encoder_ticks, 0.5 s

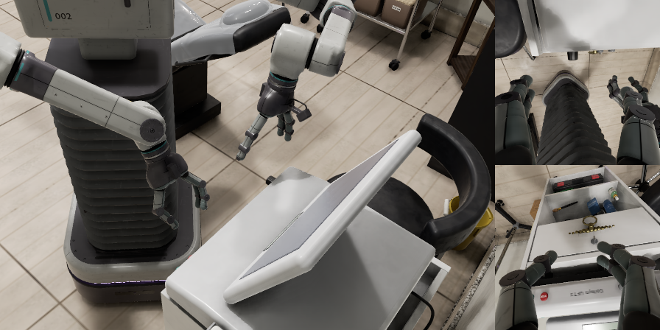R joints 102 -7 -122 86 -115 39 164, 455 197 833, 37 38 -85, -63 77 7, 60, tips 0 -40 145, 12 37 146, -12 37 146. L joints -22 66 31 126 -102 92 -27, 366 372 960, 13 -16 -98, 63 -75 20, 126, tips 0 75 145, 12 -74 147, -12 -74 147. Torso joints 272. Camera 1142 205 1724, -68 12 -73, 10 99 7
3213,1973,658,3031,734,2487,3919,60,0,-40,145,12,37,146,-12,37,146,1795,2796,2396,3481,889,3099,1739,126,0,75,145,12,-74,147,-12,-74,147,272

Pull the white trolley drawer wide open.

2912,1977,769,2881,435,2486,3837,67,0,-43,146,12,41,147,-12,41,147,1796,2796,2395,3480,890,3099,1738,126,0,75,145,12,-74,147,-12,-74,147,272
